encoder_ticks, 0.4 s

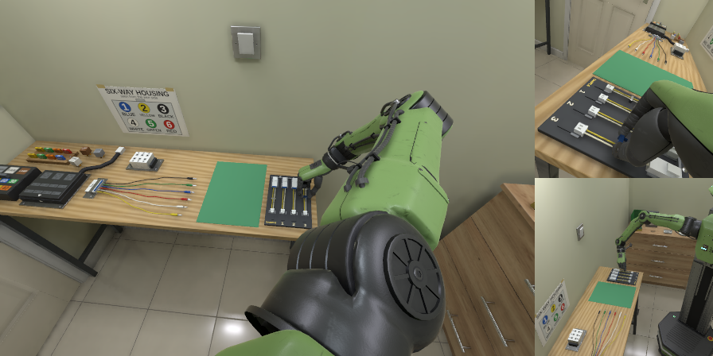R joints -60 88 65 55 70, 262 -541 838, -8 24 -97, 85 52 6, 3, tips 15 35 124, 16 61 125, 7 45 63, -10 43 56. Torso joints 718. Head -55 48. Camera 95 -65 1471, 38 -55 -74, -82 -57 0
1370,3052,2789,2677,2842,3,15,35,124,16,61,125,7,45,63,-10,43,56,718,1422,2595

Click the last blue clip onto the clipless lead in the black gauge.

1370,3052,2791,2675,2842,0,16,45,121,18,51,122,7,45,63,-10,43,56,706,1422,2595
